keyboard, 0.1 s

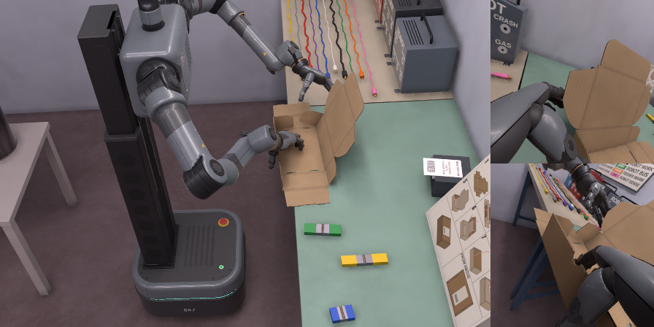R 31 1371 1454, 3 99 14, 66 -12 74, 96, tips 18 -16 121, 29 103 125, 6 109 123, -18 102 121. L 168 1279 1629, -4 47 -88, -100 -9 0, 96, tips 17 16 120, 29 -110 122, 6 -111 123, -18 -110 119. Base. Camera 2181, -5 69 72, 100 7 0

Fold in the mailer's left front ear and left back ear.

L> d3 f1 q1
